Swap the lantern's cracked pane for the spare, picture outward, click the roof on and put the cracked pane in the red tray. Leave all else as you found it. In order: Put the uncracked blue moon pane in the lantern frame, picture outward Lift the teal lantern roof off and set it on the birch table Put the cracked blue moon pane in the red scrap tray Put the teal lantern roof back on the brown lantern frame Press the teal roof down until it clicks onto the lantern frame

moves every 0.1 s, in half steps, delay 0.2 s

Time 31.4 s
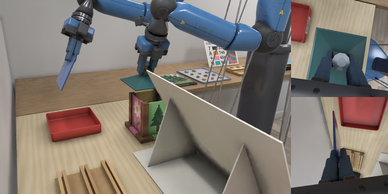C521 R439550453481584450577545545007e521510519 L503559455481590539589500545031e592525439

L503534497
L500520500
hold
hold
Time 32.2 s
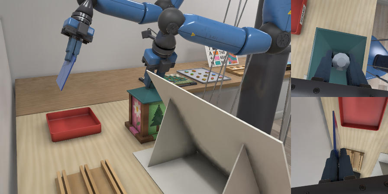C521 R439550453481584450577545545007e521510519 L507568451481590539590500544031e597525439

hold
hold
hold
L501502502
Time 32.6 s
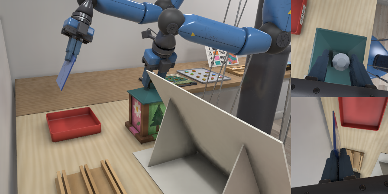C521 R439550453481584450577545545007e521510519 L507568451481590539590500544040e597525439

L501508502
L500514500
L500516500
L500512500
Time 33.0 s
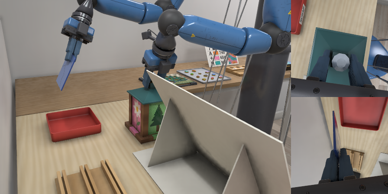C521 R439550453481584450577545545007e521510519 L507569452481590539590500544040e597525439

hold
hold
hold
L500498500499500498520
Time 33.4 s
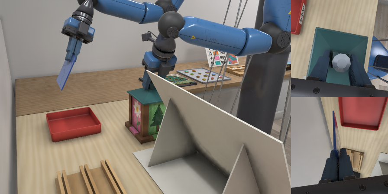C521 R439550454481584450577545545007e521510519 L507570452481590539590500544040e597525439

L502482499
L502450496
L502424493501500502500
L495414494501502504500
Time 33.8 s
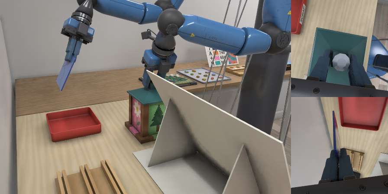C521 R439550453481584450577545545007e521510519 L507567451481590539590499544046e597525439

L481416495499502508500
L455420498497504518500
L433420503496506527500
L424420505494506528500
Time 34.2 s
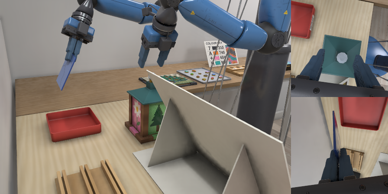C521 R439550454481584450577545545007e521510519 L503546450474589538590508543060e591525438

L425422507494504528500
L430426506493502526500
L441436504493502523500
L458452503495502517500
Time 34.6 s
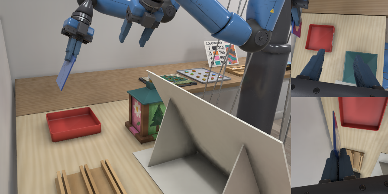C521 R439550453481584450577545545007e521510519 L488531451459584536588526539060e581524437

L476472502498500510500
L488488502499500506500
L497496500
hold
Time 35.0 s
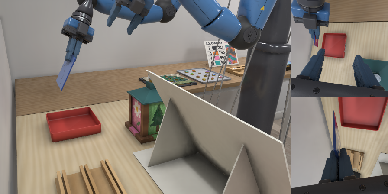C521 R439550454481584450577545545007e521510519 L480522452451580534585536538060e573522437

hold
hold
R500508500e500508500 L501510502e500510500
R500524500e500524500 L500524500e500524500
R500538500e500536500 L500538500e500536500
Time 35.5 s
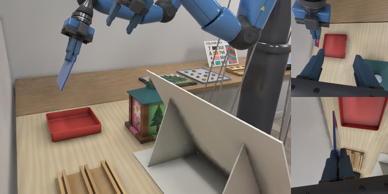C521 R439550453481584450577545545007e521510519 L479522451450580534585537538060e573522437

R500548500e500540500 L500548500e506542501
R500548500e500540500 L500550500e506542501
R500542500e500540500 L500542500e501540502
R500536500e500540500 L500536500e497540500
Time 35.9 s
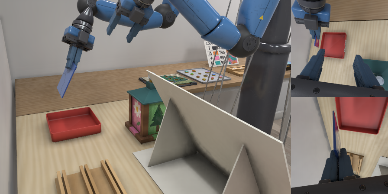C521 R439560453481584450577544545007e521519519 L479532452451580534585537538060e574531437

R501536502e500540500 L500536500e497540500
R501532502e500540500 L501532502e496538501
R500520500e499532498 L501518502e492530499
L500504500
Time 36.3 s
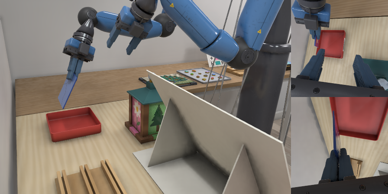C521 R439567454481584450577545545007e521526519 L479540451450580534585537538060e574538437

R502498499
hold
hold
hold
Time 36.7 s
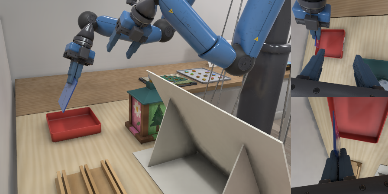C521 R438570453481584450577545545007e521530519 L479542452450580534585537538060e573542437

R497510503500498500500
R495522504497498500500
R491532505491500502500
R488536504487504503500
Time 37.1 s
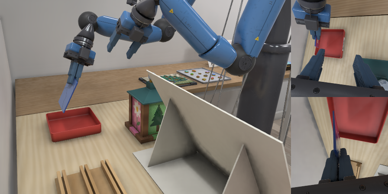C521 R439571454481584450577545546007e521530519 L479542452450580534585537538060e573542437

R490528503486506501500
R494518502490506500500
R498508501494504499500
hold
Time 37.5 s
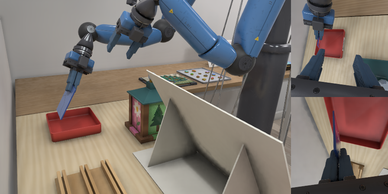C521 R436578454479579443578549540007e521531521 L479542452450580534585537538060e573542437

hold
hold
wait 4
R496514498
R491530495
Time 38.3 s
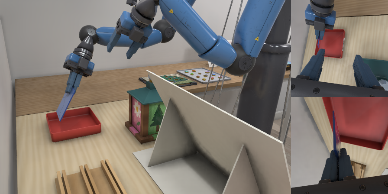C521 R436579454478578441578550537007e521531522 L479542452450580534585537538060e573542437

R487544493500498503500
R482548491
R487536493
R492522496500502500538
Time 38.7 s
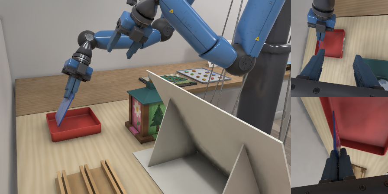C521 R434585453478578441578550538007e519529521 L479542452450580534585537538060e573542437

R497510500
R500500500
hold
hold
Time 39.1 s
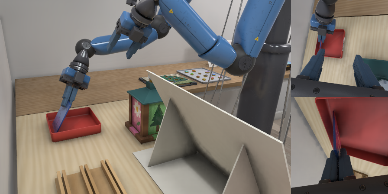C521 R432591452478578441578550537012e515526519 L479542451450580534585537538060e573542437

hold
hold
hold
R509512505502498499500
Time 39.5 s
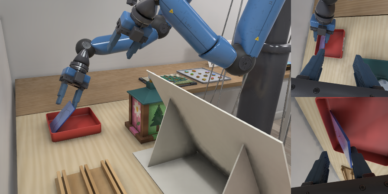C521 R432591452478578441578551537045e516526519 L479542452450580534585537538060e573542437

R520524509502498496500
R526532513502500496500
R527538514503502495500
R526542513504500492500
